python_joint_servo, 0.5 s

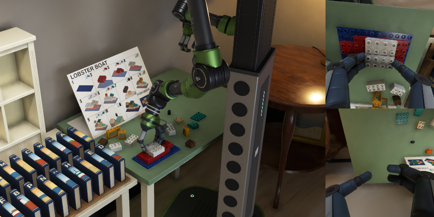R joints 4 -28 127 -41 -103 -88, 260 -305 995, 0 0 -100, 26 97 0, 30, tips 0 -24 130, 12 23 131, -12 23 131. L joints -30 -30 92 -40 -75 -64, 214 222 792, -1 0 -100, 33 94 -1, 57, tips 0 36 145, 12 -38 146, -12 -38 146. Torso joints 811. Base. Camera -534 1718 1967, 36 -78 -51, -91 -42 1
right.servo_j([0.076, -0.496, 2.215, -0.711, -1.802, -1.528])
right.gripper.move(0.030)
right.move_thumb(0.000, -0.024, 0.130)
right.move_index(0.012, 0.023, 0.131)
right.move_middle(-0.012, 0.023, 0.131)
left.servo_j([-0.524, -0.524, 1.607, -0.702, -1.317, -1.120])
left.gripper.move(0.057)
left.move_thumb(0.000, 0.036, 0.145)
left.move_index(0.012, -0.038, 0.146)
left.move_middle(-0.012, -0.038, 0.146)
torso.move(0.811)
base.move(0.000, 0.000, 0.000)

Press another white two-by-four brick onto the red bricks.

right.servo_j([0.072, -0.494, 2.215, -0.712, -1.806, -1.527])
right.move_thumb(0.000, -0.024, 0.129)
right.move_middle(-0.012, 0.023, 0.130)
left.servo_j([-0.524, -0.501, 1.539, -0.709, -1.284, -1.090])
left.gripper.move(0.042)
left.move_thumb(0.000, 0.004, 0.134)
left.move_index(0.012, -0.010, 0.140)
left.move_middle(-0.012, -0.010, 0.139)
